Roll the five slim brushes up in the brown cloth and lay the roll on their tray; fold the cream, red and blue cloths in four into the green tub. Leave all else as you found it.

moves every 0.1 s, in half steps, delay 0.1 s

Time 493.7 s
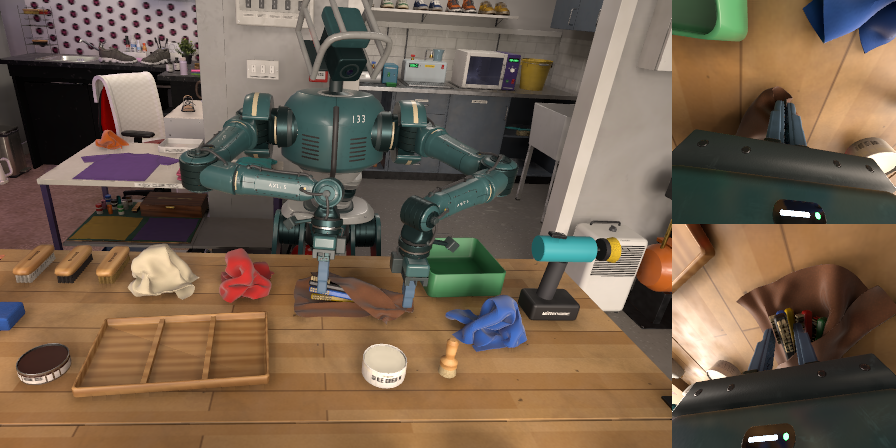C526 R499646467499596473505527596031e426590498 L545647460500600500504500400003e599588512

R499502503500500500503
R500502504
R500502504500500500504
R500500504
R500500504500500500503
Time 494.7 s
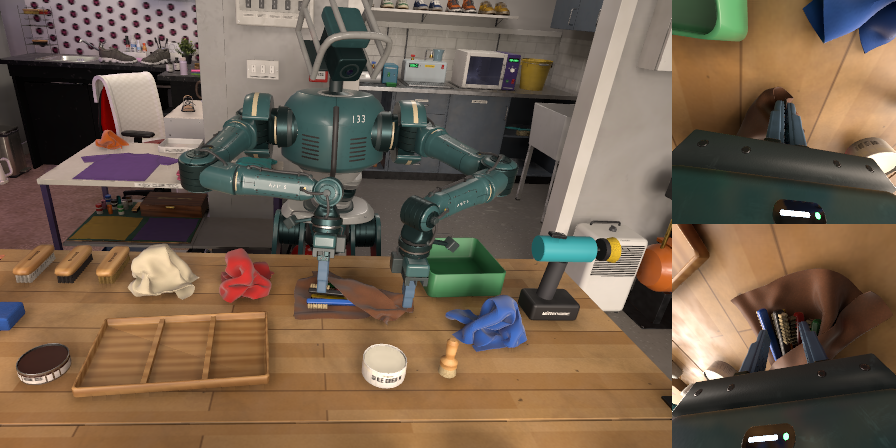C526 R499646470499596472505528596042e425590498 L545647460500600500504500400003e599588512

hold
hold
R499492503
R497484503
R496478506
R496474506
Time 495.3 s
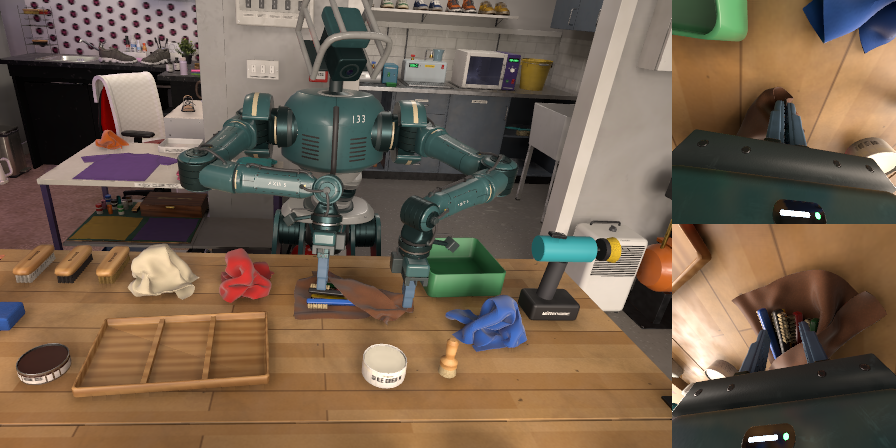C526 R498644470499596473505527596042e425589498 L545647460500600500504500400003e599588512

R496472506
R496474506500500500503
R495480504
R492486501
R490494498503500501500
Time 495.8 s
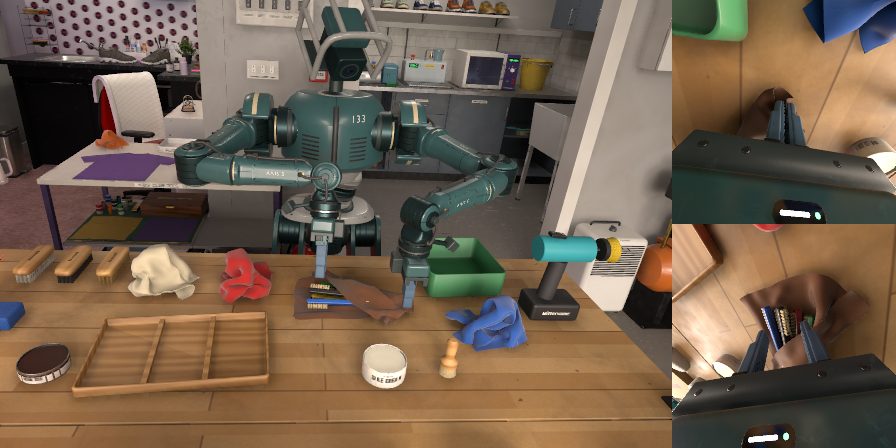C526 R497638472499596472505528596045e423586498 L545647460500600500504500400003e599588512

R488498492506500499500
R482500484511498500500
R478500479515496500500
R475500474517494499500
R475500472520494500500
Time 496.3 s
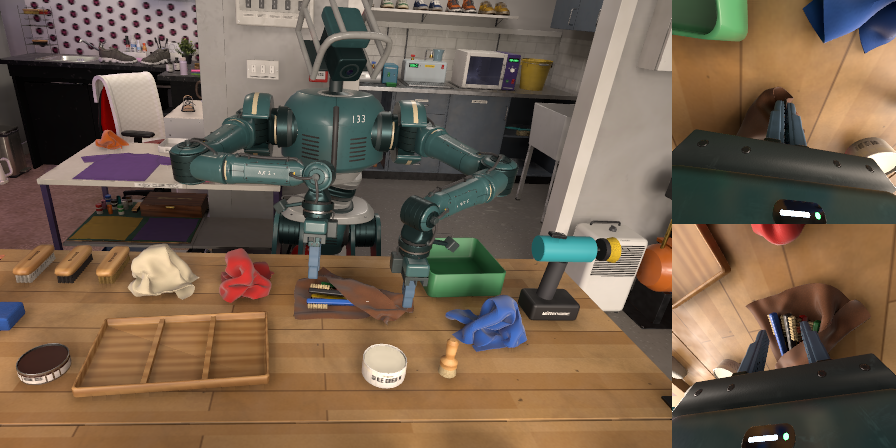C526 R494637469499598478504522598045e421586499 L545647460500600500504500400003e599588512

R476500471520494500500
R478500475517494499500
R482500479515496500500
R486500484511496500500
R492500492506498499500
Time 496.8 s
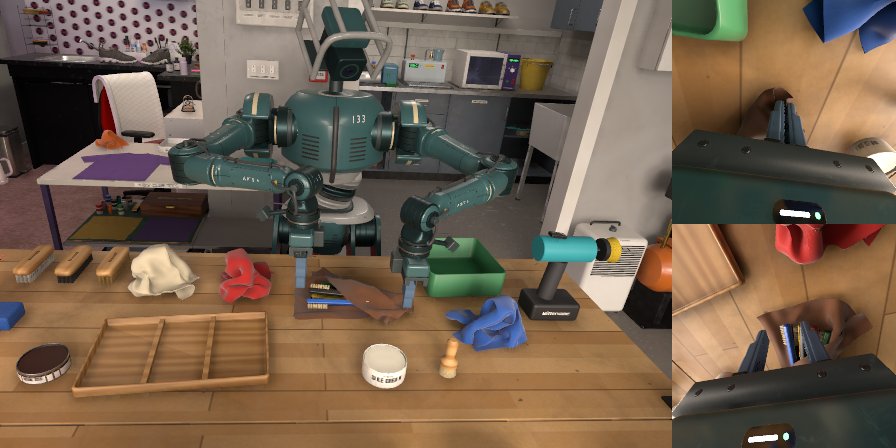C526 R487637462500600497498503600045e420586499 L545647460500600500504500400003e599588512

R497500497
hold
hold
R502502499498506501500
R501502497501514502500
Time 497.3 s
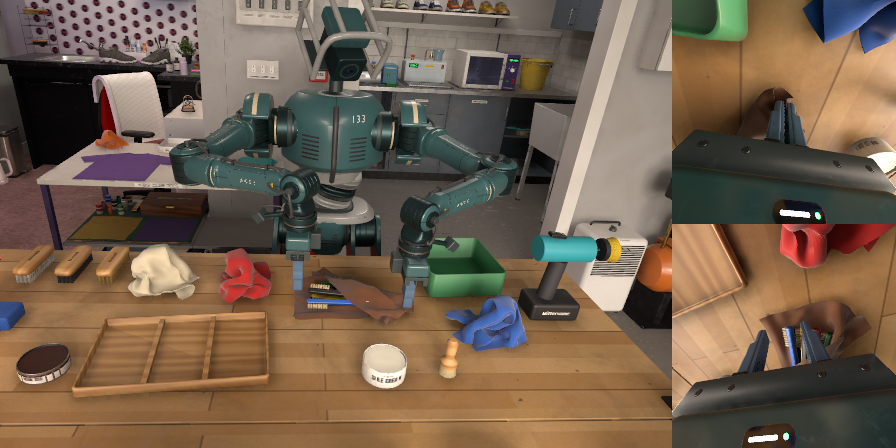C526 R486637460501600500497500600045e421586499 L545647460500600500504500400003e599588512

R503504497501518502500
R503504497500520500500
R503504497500522500500
R502504495501524502500e509492496
R505504496501526502500
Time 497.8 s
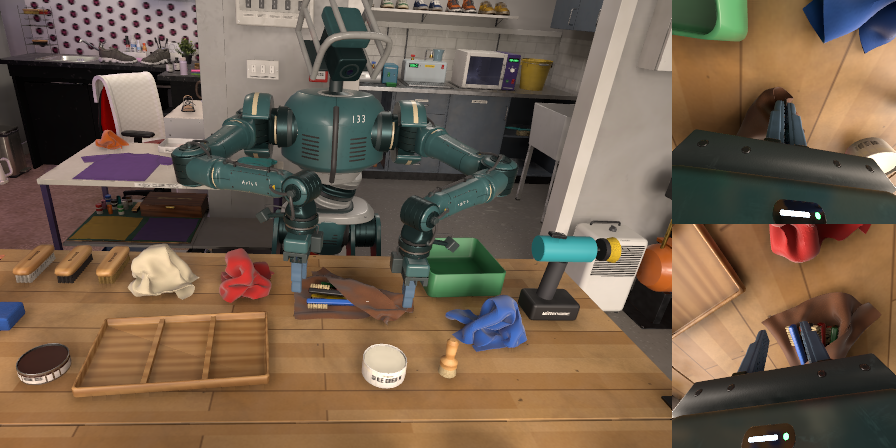C526 R486638460500600500514500599045e422587499 L545647460500600500504500400003e599588512

R504502494501528502500
R504504494503532501500
R505506496503532501500
R505506496501532502500
R504506494501534502500
